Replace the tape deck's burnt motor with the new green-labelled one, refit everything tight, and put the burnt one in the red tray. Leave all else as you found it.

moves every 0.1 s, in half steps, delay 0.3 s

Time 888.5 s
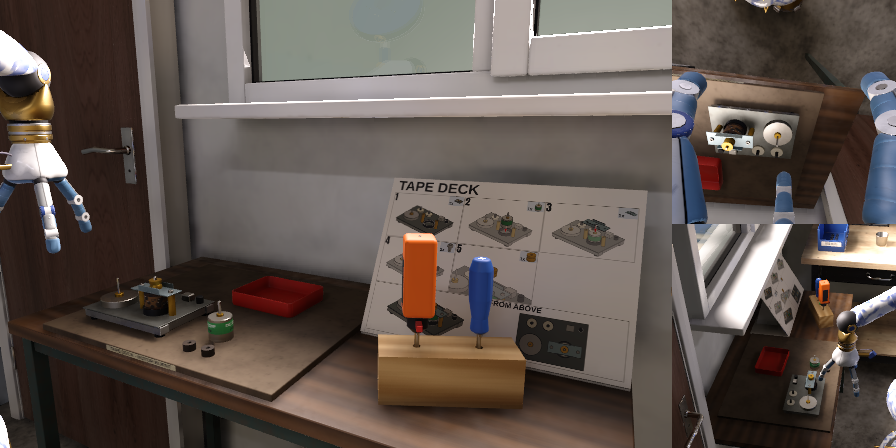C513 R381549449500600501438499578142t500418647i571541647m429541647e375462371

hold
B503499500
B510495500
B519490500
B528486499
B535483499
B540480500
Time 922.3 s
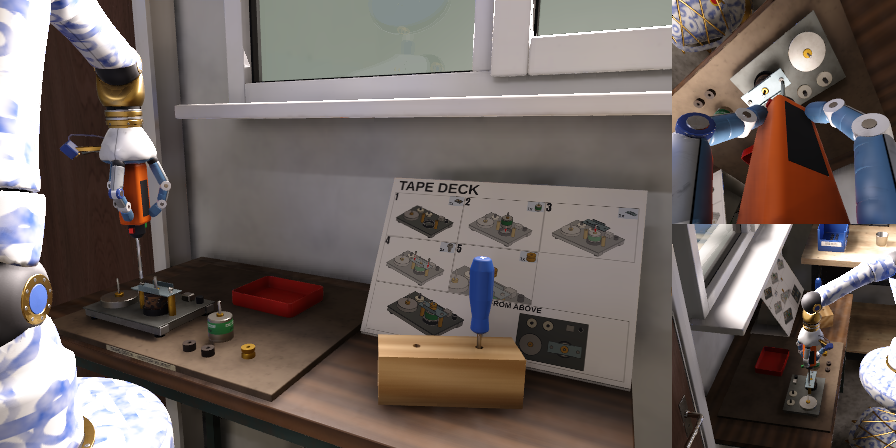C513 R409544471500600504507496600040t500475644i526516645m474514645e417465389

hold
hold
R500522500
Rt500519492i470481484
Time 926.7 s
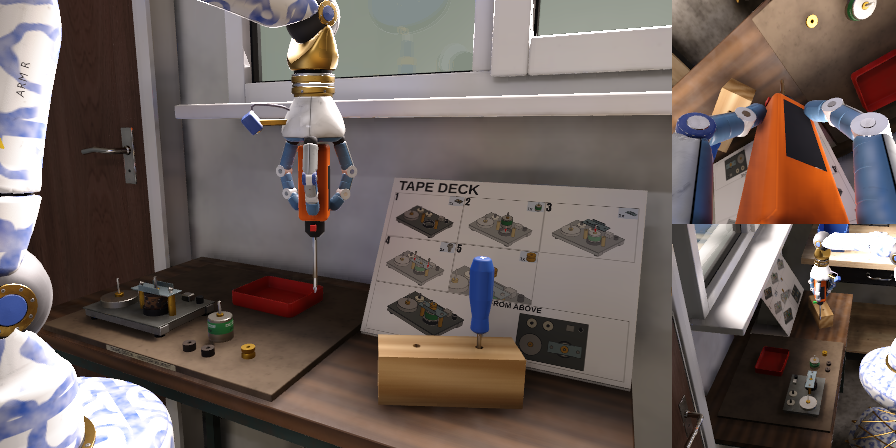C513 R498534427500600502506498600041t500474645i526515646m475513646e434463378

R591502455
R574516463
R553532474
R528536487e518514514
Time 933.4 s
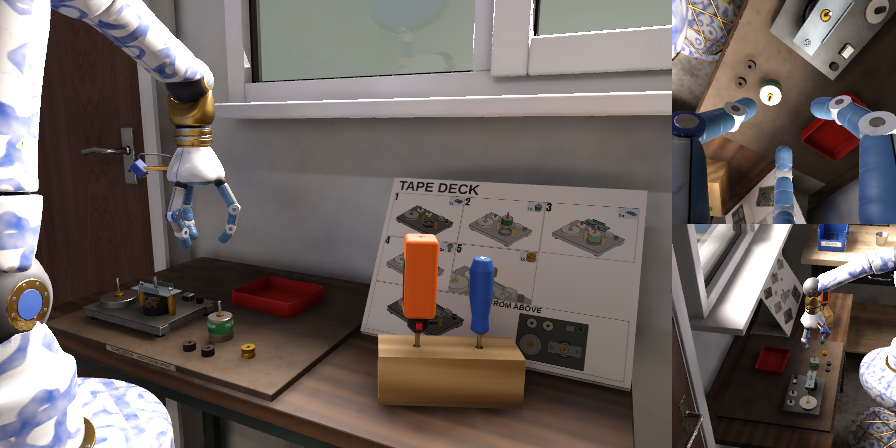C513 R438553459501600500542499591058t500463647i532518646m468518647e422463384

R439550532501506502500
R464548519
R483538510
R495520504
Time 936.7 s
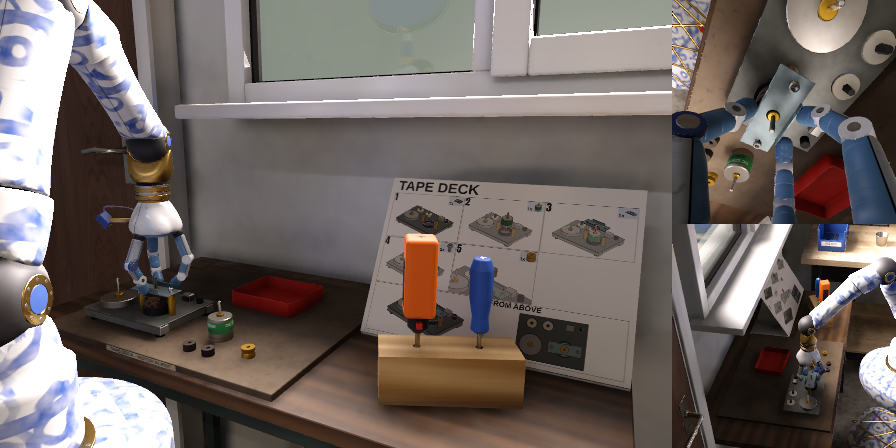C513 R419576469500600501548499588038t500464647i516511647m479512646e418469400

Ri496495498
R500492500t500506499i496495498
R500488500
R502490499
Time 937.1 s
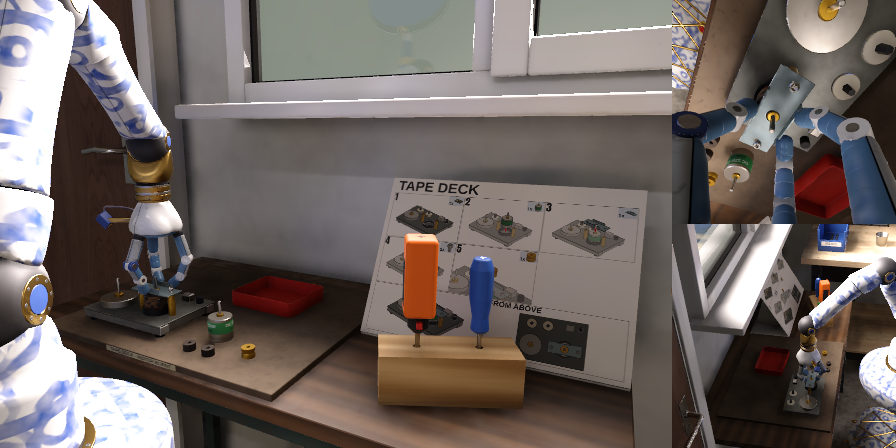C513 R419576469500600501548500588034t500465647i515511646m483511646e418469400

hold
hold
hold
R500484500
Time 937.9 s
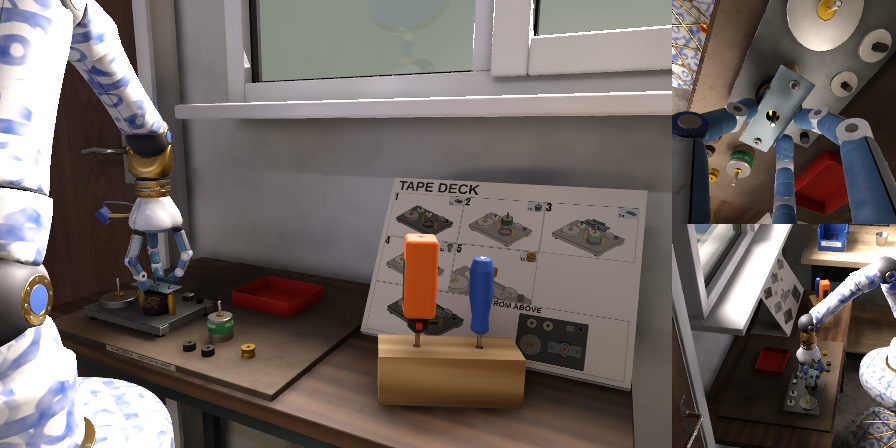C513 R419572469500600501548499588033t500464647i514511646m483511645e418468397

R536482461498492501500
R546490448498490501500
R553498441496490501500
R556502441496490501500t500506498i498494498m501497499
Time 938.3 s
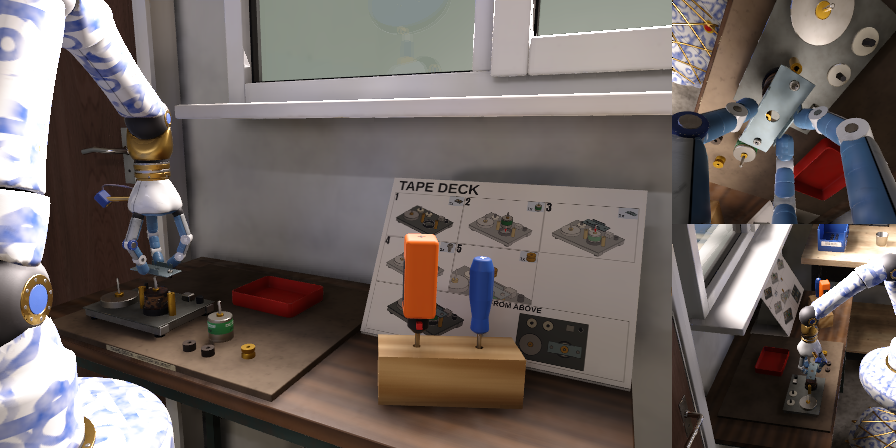C513 R422565466499600500546500589033t500464647i514511646m483511645e419465391

R556502441497488500500
R553508441497488500500
R552518442496490501500
R541536455496492501500
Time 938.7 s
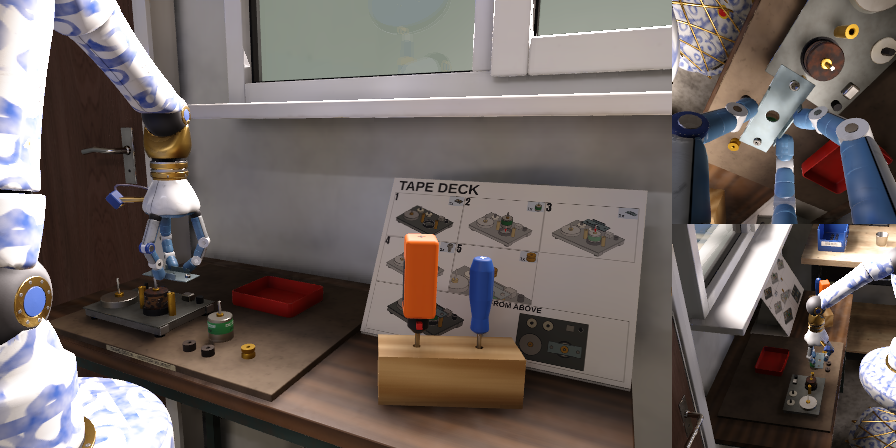C513 R434565453499600499539502592033t500464647i514510646m483511645e421463382

R529554469497494500500
R514562485
R504558495
R500546500
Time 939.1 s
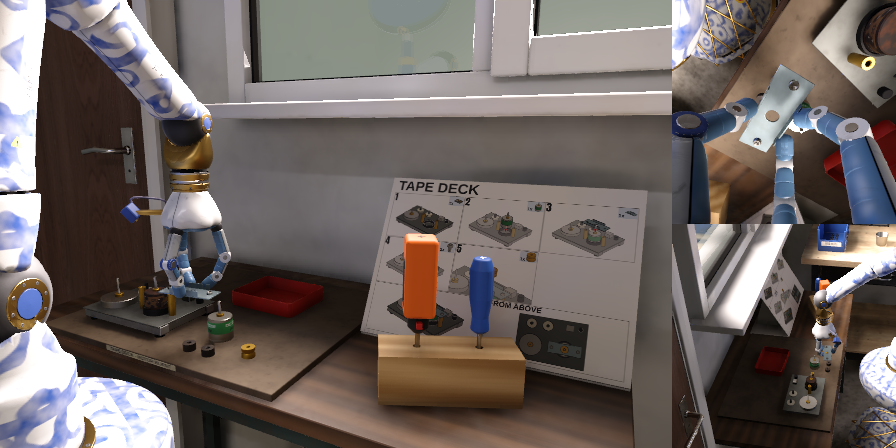C513 R444571442498600497532503595033t500464647i514510646m483510645e423462381

R500536500i498495498m500497500
R500518500
R500504500
hold
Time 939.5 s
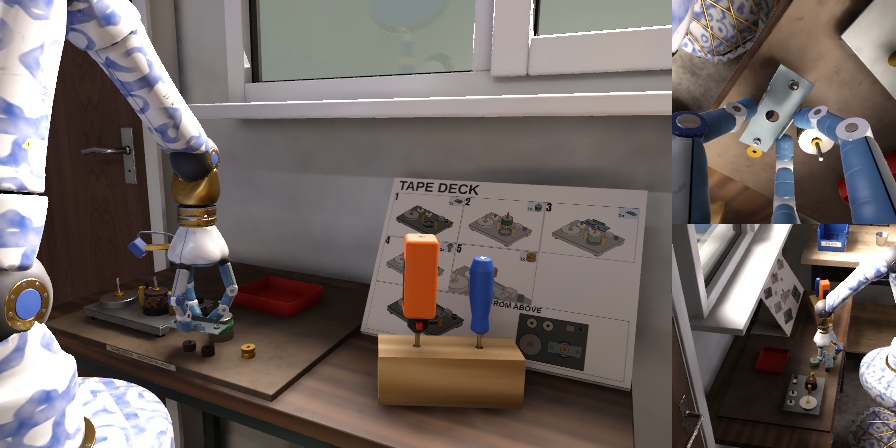C513 R445583441499600496531504595033t500464647i514510646m483510645e425465388

hold
R500508500499498498500
R498518501
R498518501
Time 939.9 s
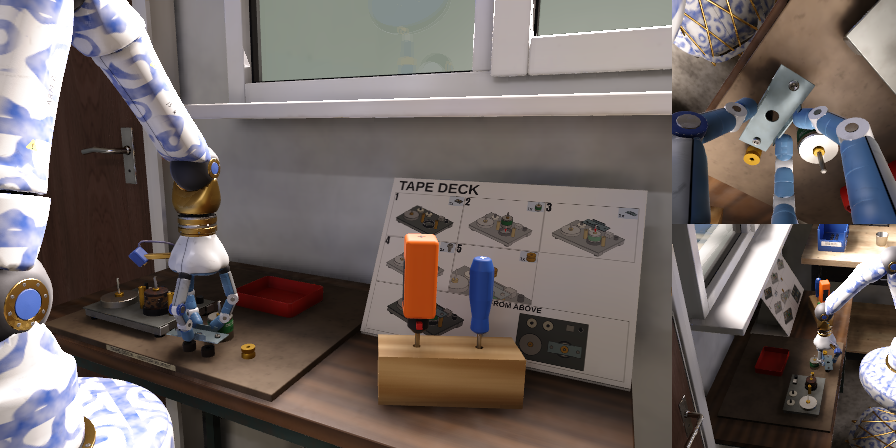C513 R445585441499600497531504595033t500464647i514510646m483510646e426465388

R500514500
hold
R500502500t500505499i499496499m500498500
Rt500502500i500499500m500499500
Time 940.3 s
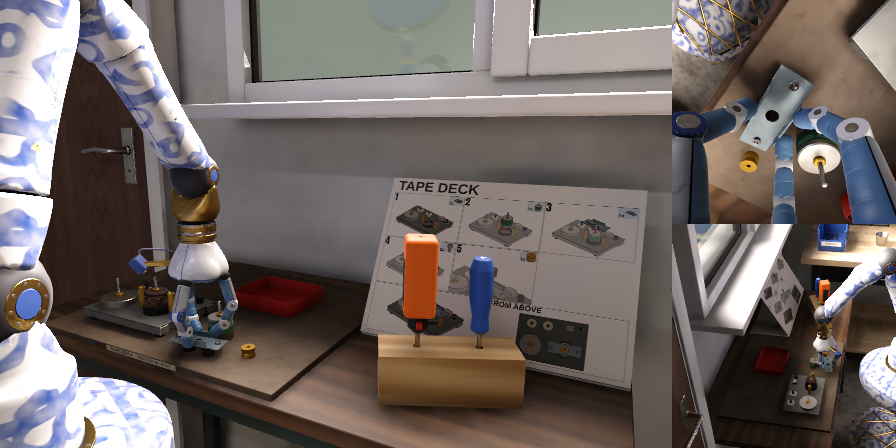C513 R445588441499600496530504595033t500464647i514510646m483510646e426466391

Rt500499500i501500500m499500500
Rt500499500i501501500m499501500
Rt500498500i502501500m498501500
Rt500498500i503501500m497502500
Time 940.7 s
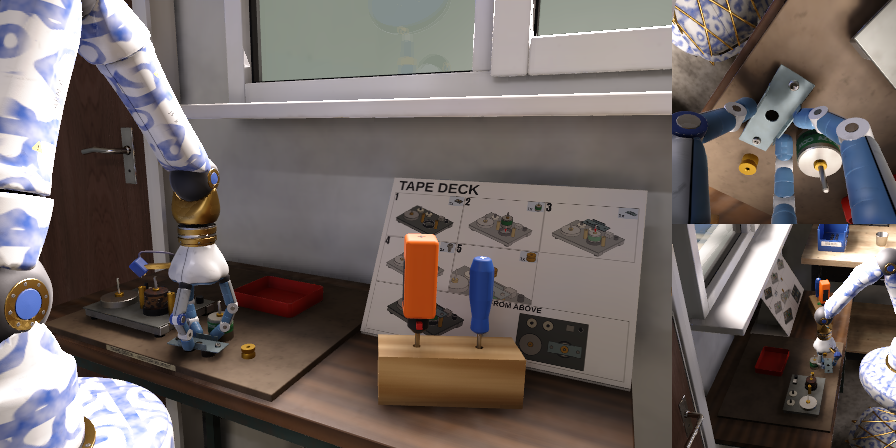C513 R445589441499600496530504595034t500463647i514511646m482510646e426466391

Rt500495499i507503500m493504500
Ri513506500m489506500
Rt500498499i513506500m490506500
Rt500502500
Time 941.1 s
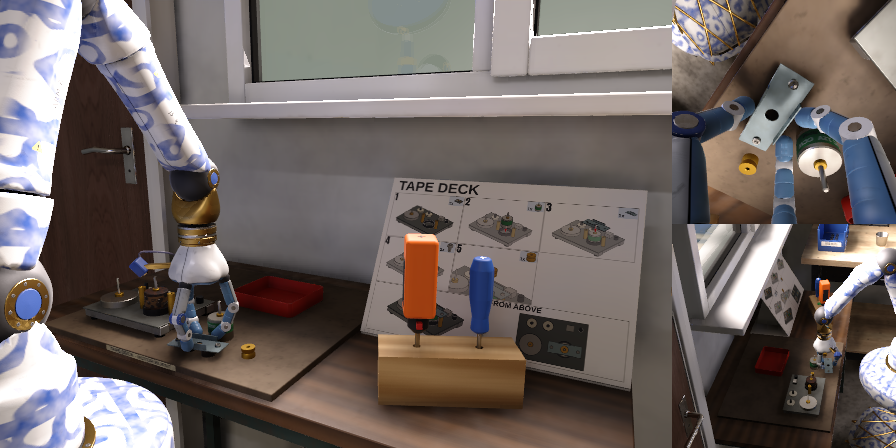C513 R445589441499600496530504595041t500460647i518512646m479512646e426466391

Rt500504500
Rt500504500
Rt500504500
Rt500503500i501500500
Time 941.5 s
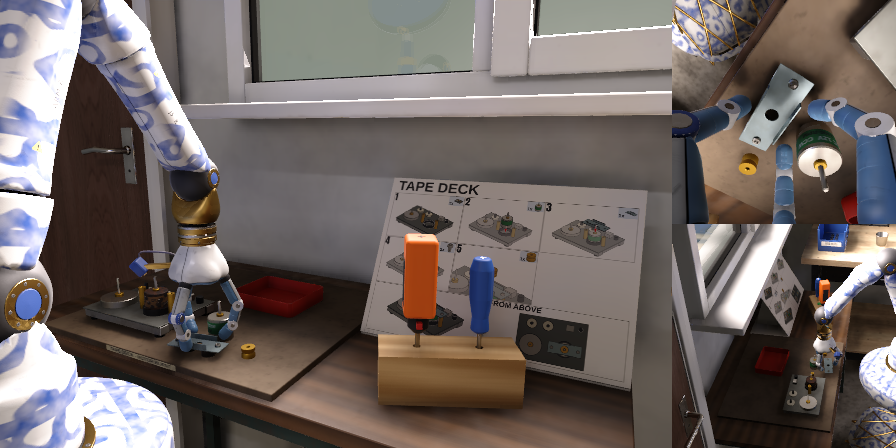C513 R445589441499600496530504595058t500459646i530518646m470518646e426466391

hold
hold
R502482499
R500460500
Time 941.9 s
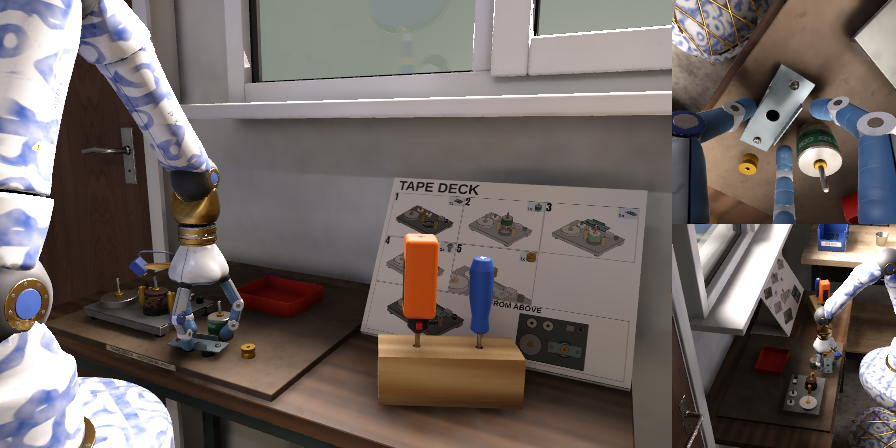C513 R445589441499600496530504595056t500463646i531518646m469518646e426466391

R498438501
R494422505
R480418520500504500500
R463428537502508499500t500501500i499500500
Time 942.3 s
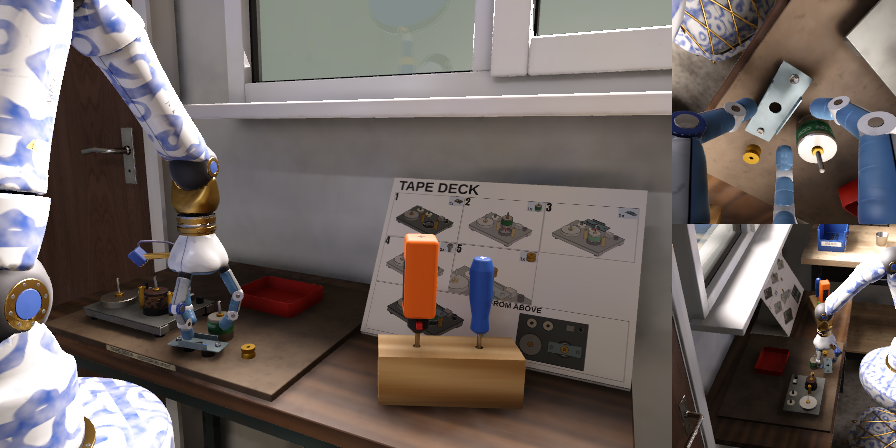C513 R445581441499600496530504595056t500464646i531518646m469518646e425464386

R446454552502512499500t500503499i496498499m503498499
R435476563503514500500t500501500i499500500m500499500
R430492567503514500500t500502500i497498500m503498500
R431500565503514500500t500500501i501501501m499500501
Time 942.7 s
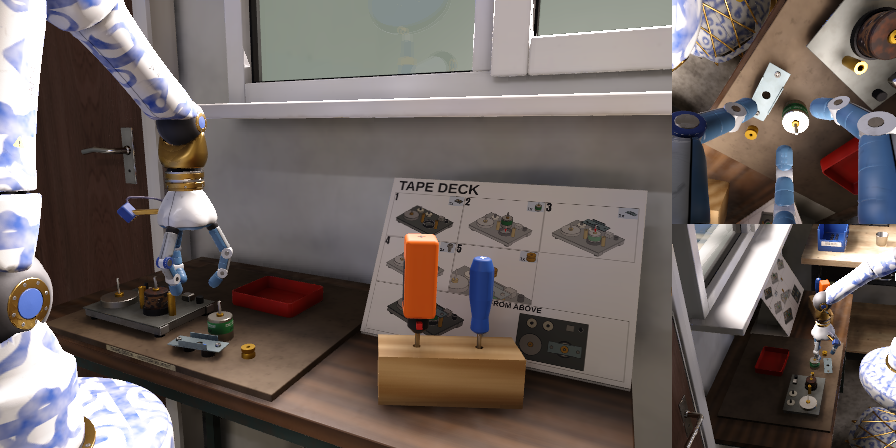C513 R437566448500600497535502593055t500465646i530518646m470518646e422462381

R435506563504512502500e482514546
R445514553504510502500
R465522531503508500500
R490528510i501500500
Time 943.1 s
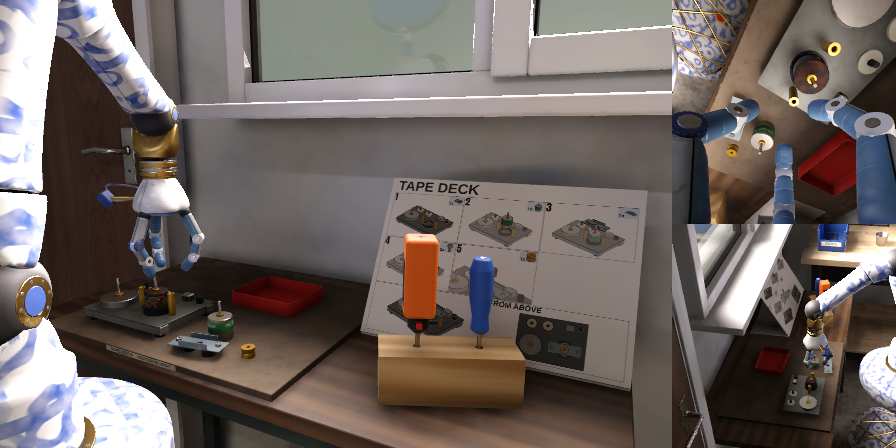C513 R422565463500600499545501589052t500466647i529517647m471517646e419465391

R498518501
hold
hold
hold
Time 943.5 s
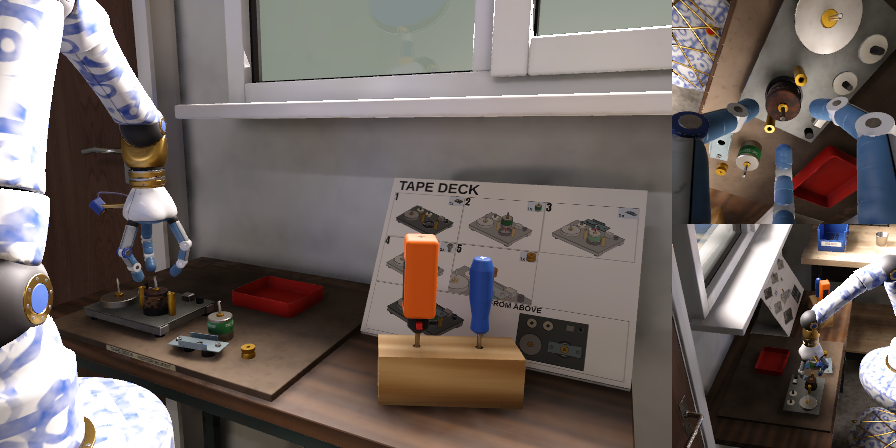C513 R418570467500600500548500588053t500465647i530518647m470517646e417467395

R500514500
R500530500503498500500
R500534500
R502532499
R500530500
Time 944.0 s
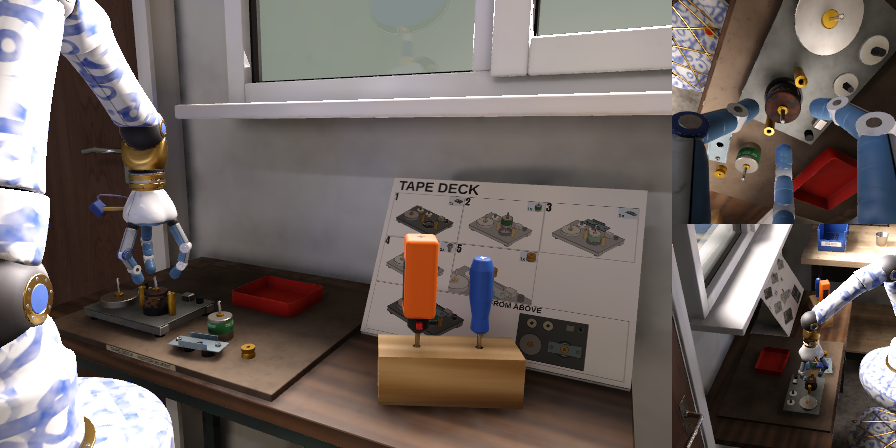C513 R418572467500600500548500588054t500465647i530517647m470517646e417468397

R500522500
R499512498
R500504500
hold
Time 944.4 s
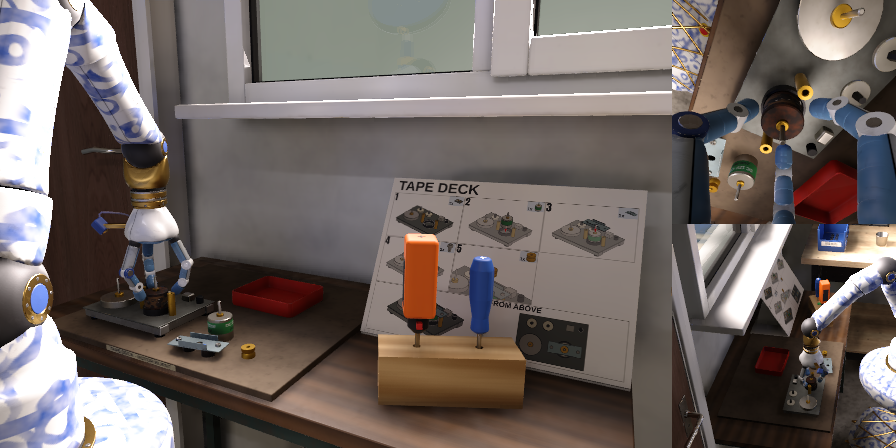C513 R418579467499600501547499588054t500465647i530517647m470517646e418469400

Rt500503500i497499500m502499500
Rt500505500i495497500m504498500
Rt500505500
Rt500505500i496497500m504498500
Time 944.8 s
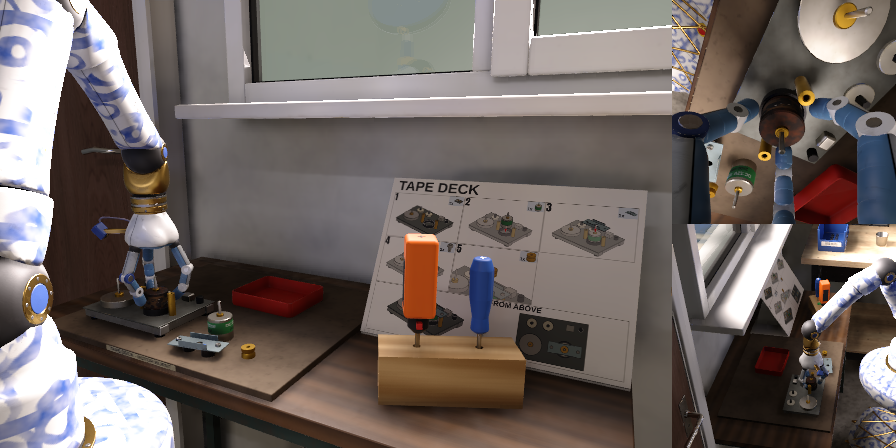C513 R418580467499600501547499588053t500466647i530517647m470517646e417469400

Rt500505500i495497500m504498500
Rt500501500m504498500
Ri495497500m504498500
Rt500503499i497498499m502498499
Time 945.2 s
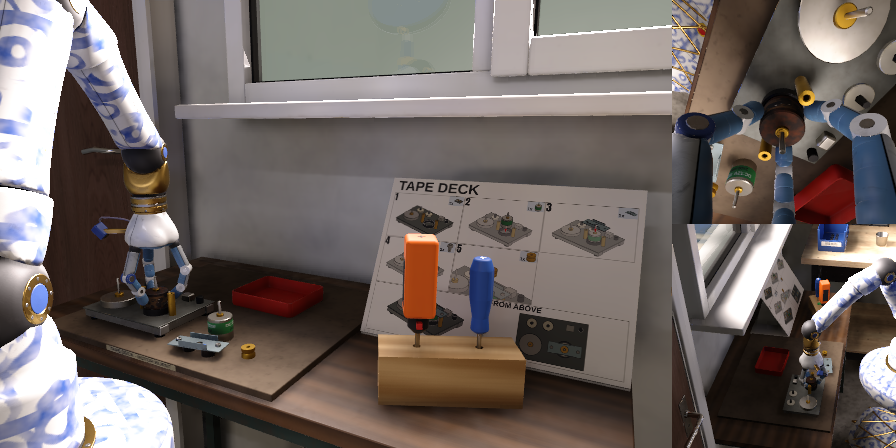C513 R418580467499600501547499588041t500472647i525514647m475515646e418469400

Rt500510497i491495496m508495497
Rt500514495i485492493m515492493
Rt500515494i483491491m517491492
Ri484491492
Rt500513495
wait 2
R502488499
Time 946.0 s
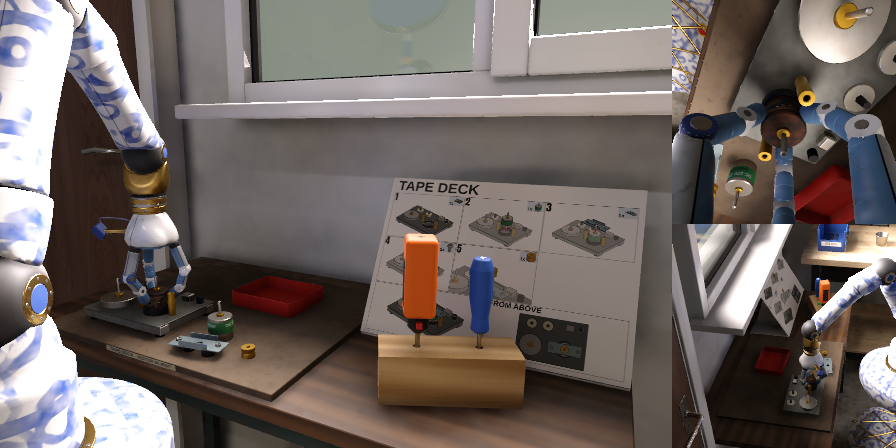C513 R418580467499600501547499588036t500474646i522513646m477514646e418469400

R502476499
R500464500
R503456500
R511450504
R525450514
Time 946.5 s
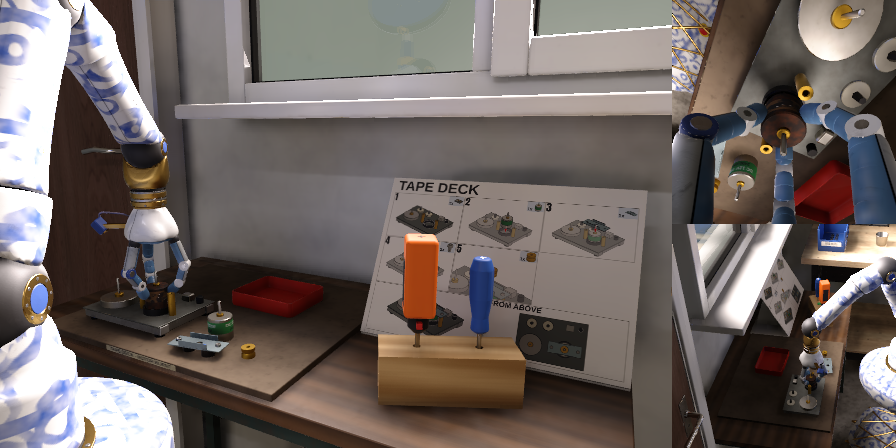C513 R418576467499600501547499588036t500474646i522512646m477514646e418468397

R555474527
R579502536
R588514542
R589514543
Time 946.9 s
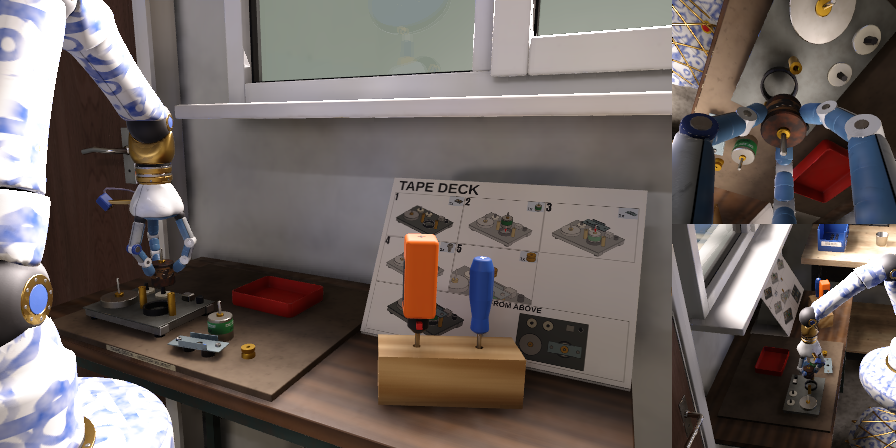C513 R424567470499600501547499588036t500474646i522512646m477514646e419467396

R591514542
R591514542
R588516542
R585518541i484492493m517491493
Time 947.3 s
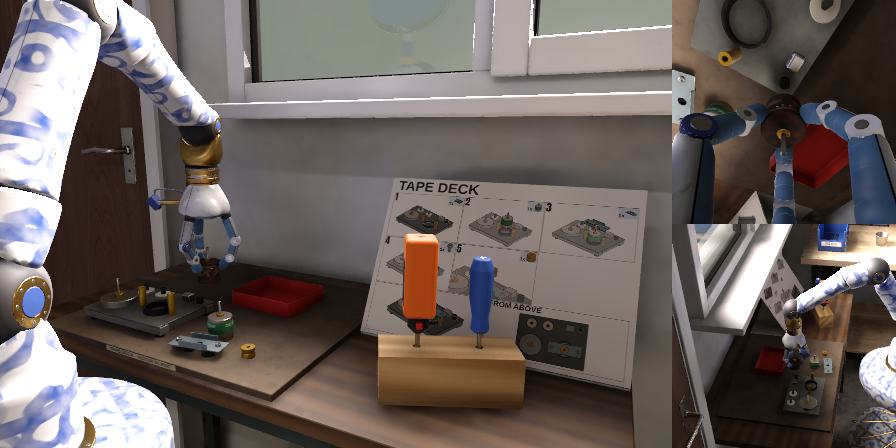C513 R444570480499600501547500588036t500474646i522512646m477514646e427473407

R576526536
R560532528500500497500
R539538519499500498500
R522540509
